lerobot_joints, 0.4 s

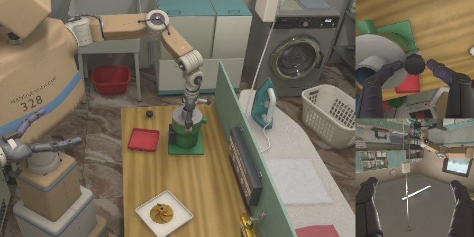R joints 40 65 0 118 -50 39 0, 363 -211 619, 23 97 -7, -97 24 4, 126, tips 0 -74 146, 0 74 147. L joints 98 44 -127 73 -62 14 -130, 434 437 203, 0 0 -100, 33 -94 0, 42, tips 0 30 146, 0 -29 147. Torso joints 705. Base. Camera 926 -703 1226, -34 70 -63, 88 47 5
{"right_j1.pos": 39.6, "right_j2.pos": 65.2, "right_j3.pos": -0.4, "right_j4.pos": 118.3, "right_j5.pos": -49.7, "right_j6.pos": 39.3, "right_j7.pos": -0.1, "right_grip.pos": 100, "right_thumb_x.pos": 0.0, "right_thumb_y.pos": -74.4, "right_thumb_z.pos": 146.1, "right_index_x.pos": 0.0, "right_index_y.pos": 73.6, "right_index_z.pos": 146.7, "left_j1.pos": 97.9, "left_j2.pos": 44.0, "left_j3.pos": -126.5, "left_j4.pos": 72.6, "left_j5.pos": -61.6, "left_j6.pos": 14.3, "left_j7.pos": -130.5, "left_grip.pos": 33, "left_thumb_x.pos": 0.0, "left_thumb_y.pos": 29.5, "left_thumb_z.pos": 146.3, "left_index_x.pos": 0.0, "left_index_y.pos": -29.0, "left_index_z.pos": 146.9, "t1.pos": 704.8, "forward.pos": 0.0, "left.pos": 0.0, "turn_left.pos": 0.0}

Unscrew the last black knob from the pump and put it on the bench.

{"right_j1.pos": 39.6, "right_j2.pos": 65.2, "right_j3.pos": -0.4, "right_j4.pos": 118.3, "right_j5.pos": -49.7, "right_j6.pos": 39.3, "right_j7.pos": 0.0, "right_grip.pos": 100, "right_thumb_x.pos": 0.0, "right_thumb_y.pos": -74.4, "right_thumb_z.pos": 146.1, "right_index_x.pos": 0.0, "right_index_y.pos": 73.6, "right_index_z.pos": 146.8, "left_j1.pos": 98.5, "left_j2.pos": 43.8, "left_j3.pos": -127.9, "left_j4.pos": 72.9, "left_j5.pos": -60.6, "left_j6.pos": 14.9, "left_j7.pos": -144.1, "left_grip.pos": 14, "left_thumb_x.pos": 0.0, "left_thumb_y.pos": 24.7, "left_thumb_z.pos": 146.4, "left_index_x.pos": 0.0, "left_index_y.pos": -20.0, "left_index_z.pos": 146.9, "t1.pos": 704.7, "forward.pos": 0.0, "left.pos": 0.0, "turn_left.pos": 0.0}
